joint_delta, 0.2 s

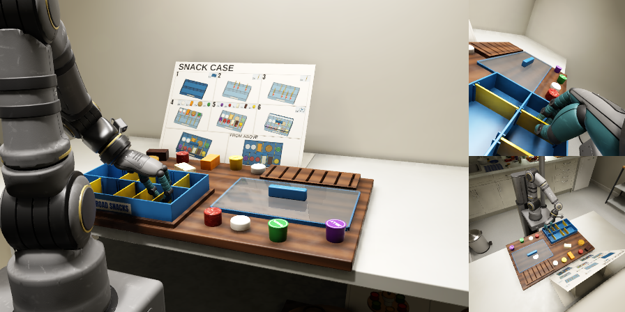R joints -22 -6 7 140 -47 67 157, 343 -1 59, 31 -10 -94, -10 -99 7, 3, tips 13 30 104, 20 45 105, 3 47 105. Torso joints 492. Base. Camera -365 -441 406, 88 35 -31, 36 -93 -2

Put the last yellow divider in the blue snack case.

R500500500500500500500510t500496500i499506500m500505500
